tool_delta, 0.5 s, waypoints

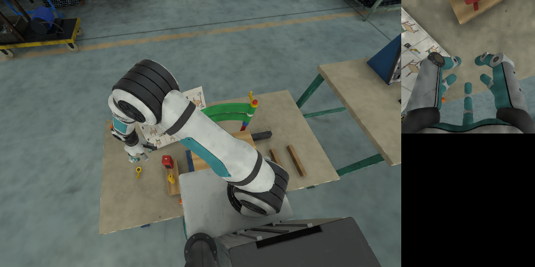R -303 848 333, 1 100 0, -93 1 -37, 55, tips 0 -35 147, 34 -11 147, 21 29 147, -20 29 147, -33 -11 147. Base. Head -12 62. Camera 1033, 0 88 47, 100 0 0

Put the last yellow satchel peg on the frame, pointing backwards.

R510580629499500499501t500500500i500500500m499499499r500499499l501500500 B500500500 E501500
